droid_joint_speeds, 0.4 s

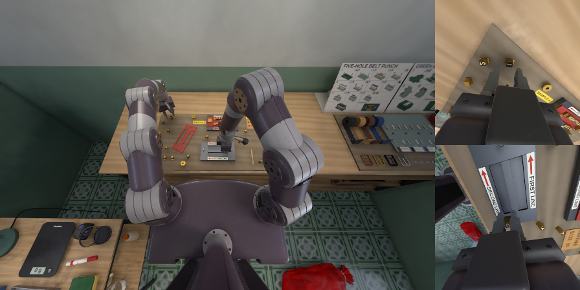R joints -27 26 30 109 0 15 -59, 352 -41 85, 0 0 -100, 100 -6 0, 15. L joints 12 67 7 53 -1 49 17, 610 306 68, 6 3 -100, 47 -88 0, 34. Torso joints 736. Base. Head 0 62. Camera 7 2 793, 47 0 -88, 0 -100 0

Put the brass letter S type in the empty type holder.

[-0.04, 0.02, 0.01, -0.01, 0.00, -0.02, -0.04, 0.90, 0.00, 0.00, 0.00, 0.00, 0.00, 0.00, 0.00, 0.63, 0.000, 0.000, 0.000, 0.000, 0.00, 0.00]
